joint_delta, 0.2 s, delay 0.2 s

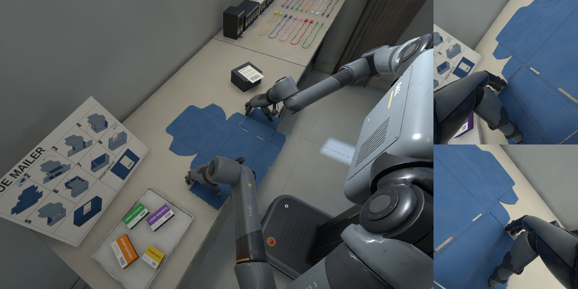R joints 11 57 -50 123 13 -72 61, 460 -218 822, -13 -14 -98, 99 0 -13, 96, tips 17 -13 122, 29 106 123, 6 107 124, -18 107 121. L joints 16 55 -51 119 18 -69 52, 486 194 824, -12 15 -98, -98 15 14, 96, tips 17 13 122, 29 -107 123, 6 -107 125, -18 -107 121. Torso joints 695. Base. Camera 269 418 1565, 31 -45 -84, -85 -52 -4

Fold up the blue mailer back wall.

R503495483510503507475500t500500500i500500500m500498501r500500500 L441533514551468486541500t500500500i500501500m500500500 B500500500
